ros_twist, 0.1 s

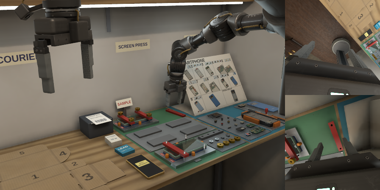R 626 -528 917, 13 -9 -99, -54 -84 0, 64. L 516 366 1258, 0 0 -100, 0 -100 0, 110. Base. Camera 133 802 1391, 43 -85 -29, -90 -44 -3

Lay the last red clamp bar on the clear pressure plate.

right_twist: {linear: {x: 0.001, y: -0.002, z: -0.051}, angular: {x: 0.00, y: 0.00, z: 0.00}}
right_gripper: {position: 0.064}
left_twist: {linear: {x: 0.000, y: 0.000, z: 0.000}, angular: {x: 0.00, y: 0.00, z: 0.00}}
left_gripper: {position: 0.110}
cmd_vel: {linear: {x: 0.000, y: 0.000}, angular: {z: 0.00}}
